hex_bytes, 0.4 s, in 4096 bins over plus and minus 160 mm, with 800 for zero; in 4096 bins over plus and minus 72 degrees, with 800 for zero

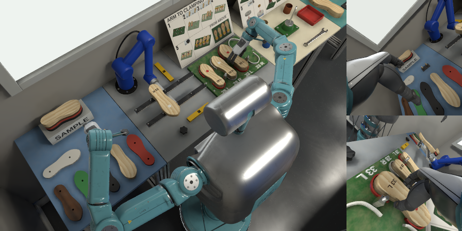R 351 1300 1079, -3 100 3, -79 0 -62, 47, tips 15 14 124, 21 75 125, 4 77 126. L -281 1014 455, 0 100 0, 64 0 -77, 96, tips 15 12 123, 21 -106 124, 4 -106 125. Base. Camera 1345, 0 88 48, 100 0 0

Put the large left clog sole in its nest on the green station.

7F980076680080080058A7FF7778018038A18037FF891803800800800800800800000800800800800800800800800800800800800
